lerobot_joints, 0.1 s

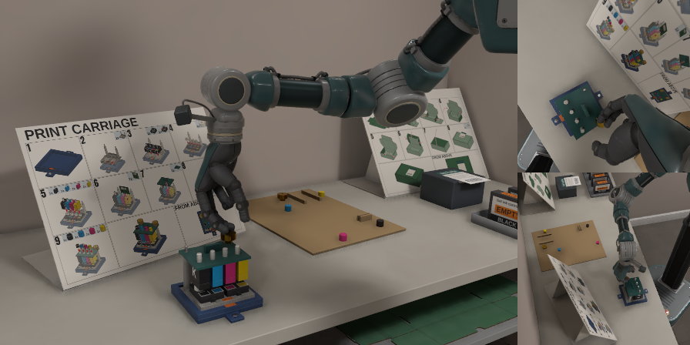R joints 37 26 -53 91 44 -95 56, 463 -62 128, -59 11 -80, 79 -14 -60, 30, tips 15 24 124, 24 69 125, 6 70 125, -10 40 66, -21 39 60. Torso joints 911. Base. Camera 53 692 445, 42 -87 -26, -90 -44 1
{"j1.pos": 37.2, "j2.pos": 26.4, "j3.pos": -52.6, "j4.pos": 90.9, "j5.pos": 44.0, "j6.pos": -95.1, "j7.pos": 56.4, "grip.pos": 31, "thumb_x.pos": 14.9, "thumb_y.pos": 24.3, "thumb_z.pos": 124.2, "index_x.pos": 24.1, "index_y.pos": 69.1, "index_z.pos": 125.2, "middle_x.pos": 6.2, "middle_y.pos": 69.6, "middle_z.pos": 124.9, "ring_x.pos": -10.0, "ring_y.pos": 40.3, "ring_z.pos": 65.7, "little_x.pos": -21.2, "little_y.pos": 38.9, "little_z.pos": 59.7, "t1.pos": 911.2, "forward.pos": 0.0, "left.pos": 0.0, "turn_left.pos": 0.0}

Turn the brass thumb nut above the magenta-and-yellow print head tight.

{"j1.pos": 32.1, "j2.pos": 24.6, "j3.pos": -46.7, "j4.pos": 92.8, "j5.pos": 39.5, "j6.pos": -98.9, "j7.pos": 82.1, "grip.pos": 38, "thumb_x.pos": 15.0, "thumb_y.pos": 24.1, "thumb_z.pos": 124.3, "index_x.pos": 25.3, "index_y.pos": 75.6, "index_z.pos": 126.1, "middle_x.pos": 6.9, "middle_y.pos": 75.5, "middle_z.pos": 126.9, "ring_x.pos": -10.1, "ring_y.pos": 40.5, "ring_z.pos": 65.7, "little_x.pos": -20.9, "little_y.pos": 38.8, "little_z.pos": 59.7, "t1.pos": 910.9, "forward.pos": -0.1, "left.pos": 0.0, "turn_left.pos": 0.0}
